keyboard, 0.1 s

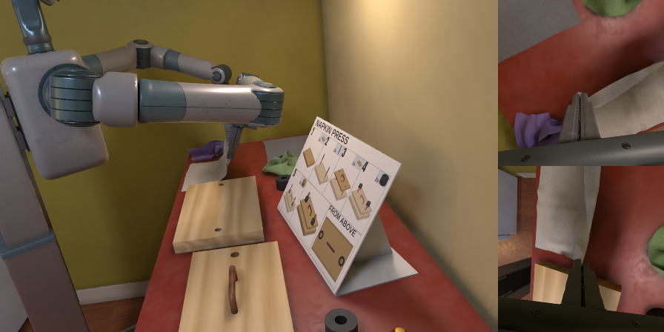R -130 461 1309, -38 93 -2, 93 38 4, 2. L -141 462 1525, -1 100 0, -26 0 -97, 1. Base. Camera 565, -5 36 93, 99 14 0

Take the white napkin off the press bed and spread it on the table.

R> d1 f1 x2 L> d4 f4 q1 x1
